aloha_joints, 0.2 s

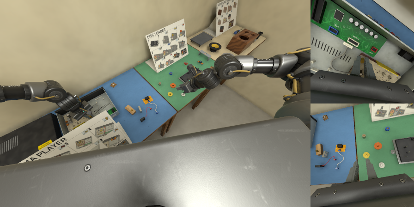R joints 79 56 -99 128 -44 -34 -70, 489 -233 175, 47 33 -82, 58 -82 0, 22. L joints 89 47 -133 101 -47 -8 -173, 447 386 37, 0 0 -100, -72 69 0, 12. Torso joints 876. Base. Camera 114 -11 703, 47 -8 -88, -17 -99 0
[1.551, 0.819, -2.324, 1.766, -0.814, -0.146, -3.014, 0.10, 1.371, 0.980, -1.736, 2.227, -0.774, -0.586, -1.219, 0.20, 0.876, 0.000, 0.000, 0.000]

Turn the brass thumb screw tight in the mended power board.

[1.553, 0.817, -2.323, 1.763, -0.816, -0.142, -3.014, 0.24, 1.371, 0.980, -1.736, 2.226, -0.773, -0.585, -1.221, 0.20, 0.876, 0.000, 0.000, 0.000]
